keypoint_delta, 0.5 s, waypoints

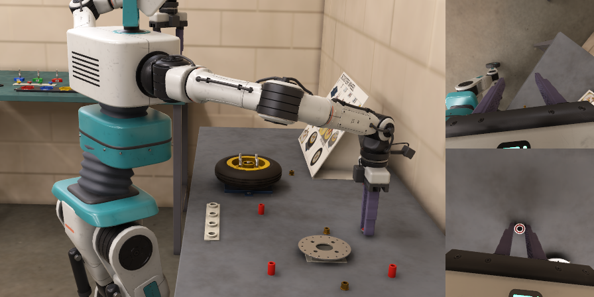R 373 621 1348, 0 100 0, 0 0 -100, 27. L -181 335 2066, 0 100 0, 77 0 64, 76. Base. Camera 1486, 1 30 95, 100 -2 0

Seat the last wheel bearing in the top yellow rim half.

R500464500500500473500500527 L500501500500499500500499500 B499500500
